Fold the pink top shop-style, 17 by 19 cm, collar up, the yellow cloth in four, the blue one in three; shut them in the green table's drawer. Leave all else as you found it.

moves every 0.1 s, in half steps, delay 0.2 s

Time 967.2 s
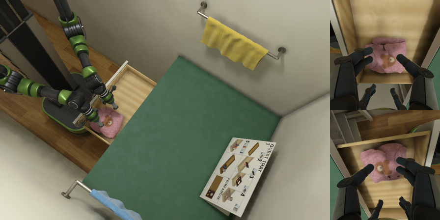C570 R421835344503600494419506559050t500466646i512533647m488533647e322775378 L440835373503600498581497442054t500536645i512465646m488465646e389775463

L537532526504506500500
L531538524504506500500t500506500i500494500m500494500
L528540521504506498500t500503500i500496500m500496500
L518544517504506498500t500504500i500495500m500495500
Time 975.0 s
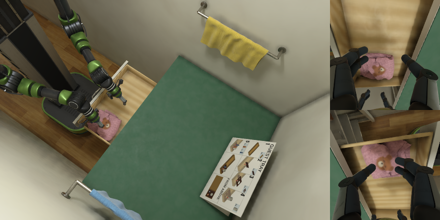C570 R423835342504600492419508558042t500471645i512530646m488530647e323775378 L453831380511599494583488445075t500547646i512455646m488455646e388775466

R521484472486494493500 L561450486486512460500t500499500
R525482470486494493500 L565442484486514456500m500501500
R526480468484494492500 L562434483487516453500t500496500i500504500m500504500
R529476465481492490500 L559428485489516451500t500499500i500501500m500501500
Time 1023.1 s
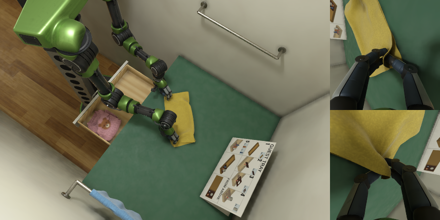C570 R540837318547577457569437463000t500501643i512505648m488504648e448799371 L531837390551567445443573536000t500504645i512498648m488498647e455801476

R503496501t500516491i500481490m500482490 L500496500t500480488i500518490m500516491
R504494500t500500498i500496496m500497496 L502494499t500496496i500502496m500501496
R504490498t500494502i500500498m500500498 L502492499t500501500i500498499m500498499
R499490498t500483503i500510499m500511499 L500490500t500512501i500487500m500488500
R495490498t500487504i500503499m500505499 L496490502t500508501i500493500m500494500
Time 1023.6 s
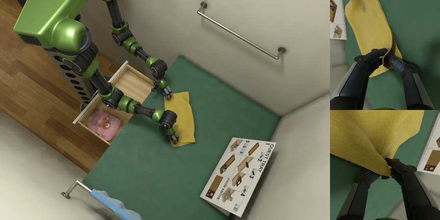C570 R540837318547577457569437463000t500500642i512506648m488505648e448799370 L531837390551567445443573536000t500505644i512497647m488496647e455801476

R488492496t500480502i500511499m500512499 L490490506t500515500i500486499m500487499
R483492496t500487500i500511500m500511500 L484492509t500511500i500489500m500489500
R477492496t500492499i500509500m500509500 L480492510t500508500
R474494495 L477494512
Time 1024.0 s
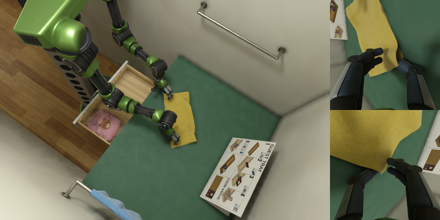C570 R539836318547577457569437463015t500482646i512514646m488514646e448799370 L531836390551567446443573536014t500517645i512485646m488486646e455801476

R471496497 L475494512i500499500
R469498498 L473496513
R471498497 L473498513
R472498496 L477498512
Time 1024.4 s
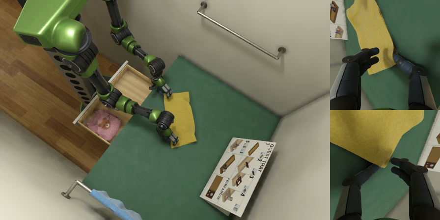C570 R535835317547577457569437463027t500478645i512521647m488521646e446800371 L527835392551567446443573536026t500522645i512479647m488479647e453801478

R480498499 L484498509
hold
hold
R498498501
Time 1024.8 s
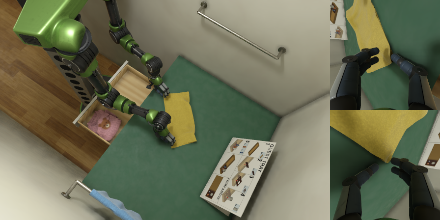C570 R531835316548577457569437463027t500478645i512521647m488521646e442801372 L524835393551567446443573536026t500522645i512479647m488479647e450802481

L498500501
hold
R498496501 L496496502
R498494501 L496490502
R496486502499500498500 L494480502
R494478500498500496500 L492468501
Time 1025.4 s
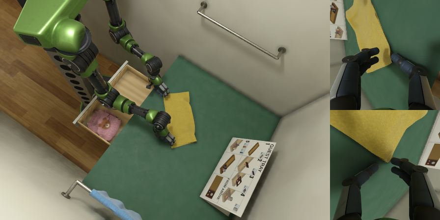C570 R531835316547577457569437463027t500478645i512521647m488521646e442801372 L523835393551567445443573536026t500522645i512479647m488479647e450802481

R492472501497500493500t500499500i500501500m500501500 L491462499499496503500t500501500i500499500m500499500
R492466501494498491500 L491458499498492505500
R492466501496500491500t500497500i500503500m500503500 L494462500498484512500t500503500i500497500m500497500
R493468503500504489500 L497466499496474517500i500497500
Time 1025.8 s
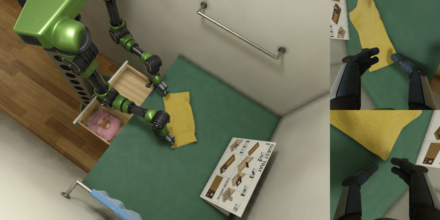C570 R531832316549576457567436463027t500477645i512521647m488521646e441801372 L523831393551567446442573536027t500522645i512479647m488479647e450802481

R493474503505510487500t500496500i500504500m500504500 L499472498495466524500t500504500i500495500m500496500
R493478505509516485500 L501476497493462526500
R494482507514518486500t500496500i500505500m500505500 L504478498493460526500t500504500i500496500m500496500
R495484509516520485500 L506480498493460526500i500497500
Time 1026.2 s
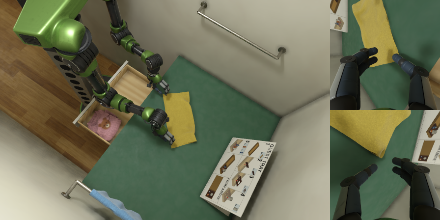C570 R530827316553572456562431461034t500474645i512525647m488525646e439801373 L522824393552571452430567524034t500526646i512475647m488475647e452801478

R498484512516520485500t500496500i500505500m500505500 L509482496492460527500t500504500i500496500m500495500
R499484513518522486500i500503500m500503500 L511482495492460527500
R499486513518522486500t500496500i500504500m500504500 L513484495492460527500t500504500i500496500m500495500
R500486515521522487500 L515484494493462526500i500497500m500497500
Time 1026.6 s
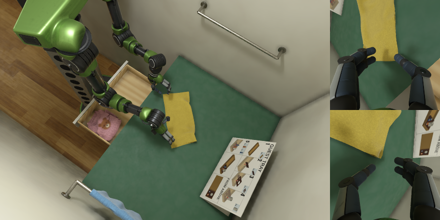C570 R529824317554572456551430449043t500470645i512529647m488529647e438801373 L523822392550577461417556504042t500530646i512471647m488471647e456800474

R500488517521522487500t500496500i500504500m500504500 L519486492493462526500t500505500i500496500m500496500
R501490519521522489500 L520488492493460526500
R502490521524520490500t500495500i500504500m500504500 L525490492492460527500t500505500i500495500m500496500
R505492522524520490500 L527492491491460525500t500503500
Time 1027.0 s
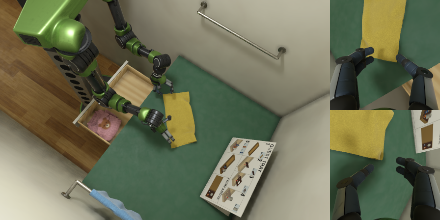C570 R529822320553573457538434435050t500466645i512533647m488533647e437801373 L526819391546583469411542483050t500534646i512467647m488467647e461799470

R505492522523520493500t500495500i500505500m500505500 L527494491493464525500t500504500i500495500m500495500
R506494521521518494500 L524494490493468520500
R505496517517514495500t500496500i500505500m500505500 L520496492496476517500t500504500i500496500m500495500
R503498512512508497500 L515496494496482512500m500497500
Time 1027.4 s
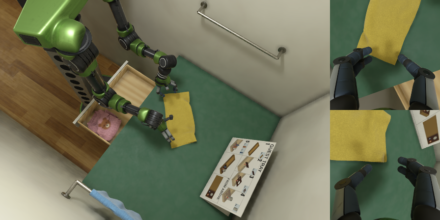C570 R530821323552576461527442423059t500461645i512537647m488537647e438801373 L531819389539589475412528461059t500539646i512463647m488463647e466797467

R499498509508504499500 L508498499
L504498500
hold
hold
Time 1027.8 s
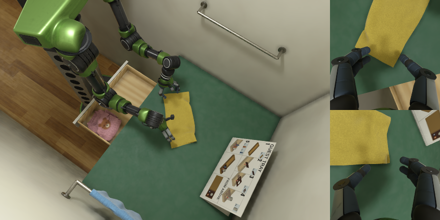C570 R531821325551578463522447418066t500458645i512541647m488541647e438801373 L533818388536591477415521453065t500542646i512460647m488460647e469795465

hold
R498494501 L499494503
R499480503e502482499 L499480503e500482500
R499462503e502464499 L499462503e500464500
R499448503e502450499 L498448501e500450500
R498446501e500446500 L496448502e500446500
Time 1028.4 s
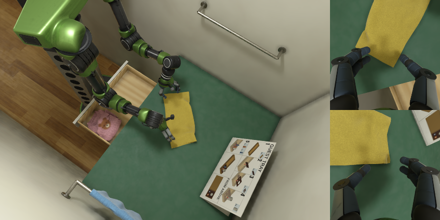C570 R531821325551578464522448418066t500458645i512541647m488541646e438801373 L533818388535591477415521452065t500542646i512460647m488459647e469794464

R498458501e500456500 L496458502e500456500
hold
R499490503
hold
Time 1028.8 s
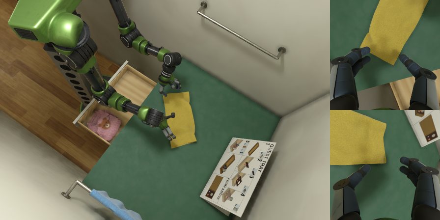C570 R531812325552578464522447418066t500458645i512541647m488541646e438793373 L533809388536591477415521452065t500542646i512460647m488459647e469786464

hold
hold
hold
R500496504 L500498504500498500500 B500500499
